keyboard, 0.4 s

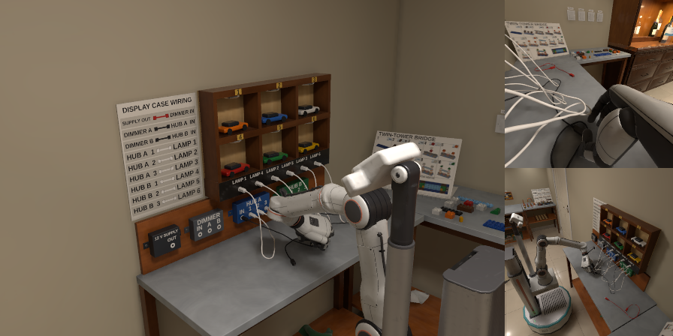R 209 808 1548, 0 84 54, 100 0 0, 6, tips 24 47 155, 25 87 157, 9 61 105, -14 57 94, -30 55 84. Base. Camera 835, -1 31 95, 100 4 0

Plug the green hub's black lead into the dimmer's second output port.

> a4 f22 w23 q1 x1
